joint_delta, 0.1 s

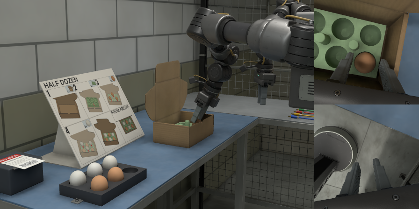R joints 113 39 -117 141 -68 0 -31, 376 -253 980, 3 2 -100, 63 -78 0, 25. L joints 99 -14 -117 81 -67 -12 12, 564 -59 922, 43 4 -90, 8 -100 0, 50. Torso joints 757. Base. Camera -229 1340 1308, 57 -80 -20, -82 -58 0

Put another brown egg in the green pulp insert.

L547510538530463534515500 B500500500
